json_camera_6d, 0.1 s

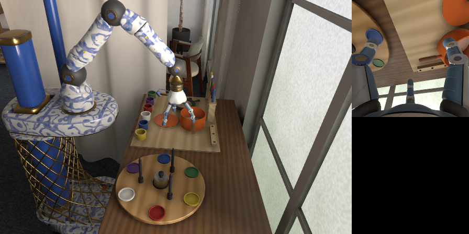R 6 2 1242, 2 86 52, 76 -35 55, 142, tips 0 -80 147, 70 40 147, -69 40 146. Base. Camera 840, 5 -84 -54
{"arm": {"position": [0.006, 0.002, 1.242], "rotation": [-0.648, -0.384, 0.657, 0.761, -0.347, 0.548], "gripper": 0.142, "thumb": [0.000, -0.080, 0.147], "index": [0.070, 0.040, 0.147], "middle": [-0.069, 0.040, 0.146]}, "base": [0.000, 0.000, 0.000]}

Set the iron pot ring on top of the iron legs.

{"arm": {"position": [0.014, -0.021, 1.293], "rotation": [-0.682, -0.376, 0.627, 0.731, -0.364, 0.577], "gripper": 0.142, "thumb": [0.000, -0.082, 0.147], "index": [0.071, 0.041, 0.147], "middle": [-0.071, 0.041, 0.147]}, "base": [0.000, 0.000, 0.000]}
